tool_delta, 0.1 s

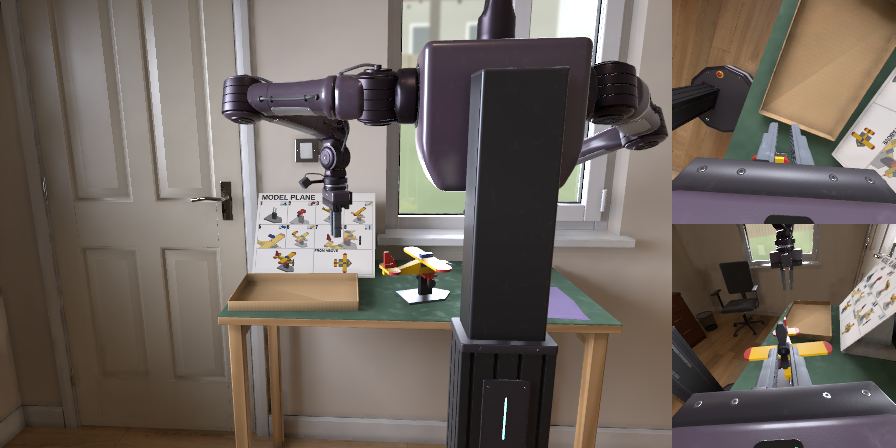R 393 269 1351, -91 32 -27, -28 1 96, 15. L -4 300 1262, 0 100 0, -27 0 96, 16. Base. Camera 514, 0 21 98, 100 1 0

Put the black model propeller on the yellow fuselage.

R483500505500500500486 L500500500 B500500500
